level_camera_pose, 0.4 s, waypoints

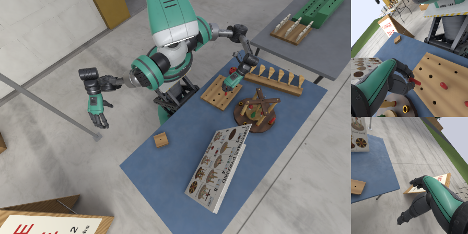R -432 669 381, 0 100 0, -5 0 -100, 96, tips 15 -12 123, 21 106 124, 4 106 125, -13 107 122, -28 104 102. L 220 864 634, -1 100 -1, 88 1 47, 5, tips 15 -36 124, 24 -59 126, 7 -53 125, -10 -41 57, -22 -42 51. Base. Camera 1744, -12 88 46, 99 13 0
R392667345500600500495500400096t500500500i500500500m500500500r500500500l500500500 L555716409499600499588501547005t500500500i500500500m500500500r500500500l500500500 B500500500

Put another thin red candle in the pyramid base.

R392667345500600500497500400096 L579709413499600499577501564000t501491497i498508497r500498499l501502501
